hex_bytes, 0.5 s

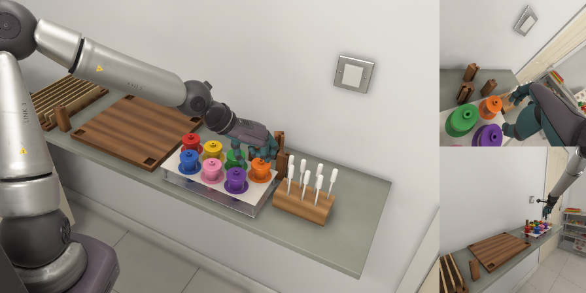R 80 617 716, 14 99 2, 98 -14 12, 45, tips 15 17 125, 24 77 126, 6 76 126, -10 40 66, -21 39 59. Base. Camera 762, 0 63 78, 100 1 0

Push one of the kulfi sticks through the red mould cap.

529BDE71990F7F875EBD580F8627F48007917F48007A47F3800800800800800800800800800
